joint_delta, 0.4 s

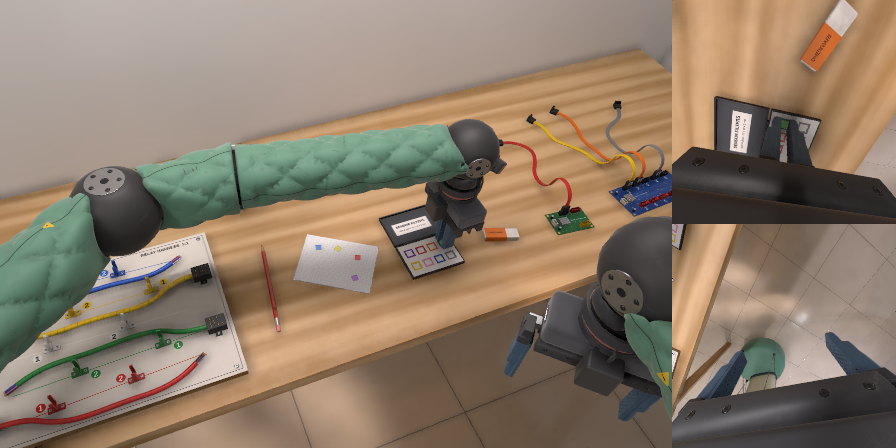R joints 78 67 -52 119 -81 116 -128, 619 -405 226, 0 0 -100, 0 -100 0, 110. L joints 89 -2 -88 53 88 -90 11, 932 -212 21, 0 0 -100, -70 -71 0, 10. Torso joints 514. Camera 278 -268 794, 60 24 -77, 40 -92 2

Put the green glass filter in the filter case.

L499500500501499501500499
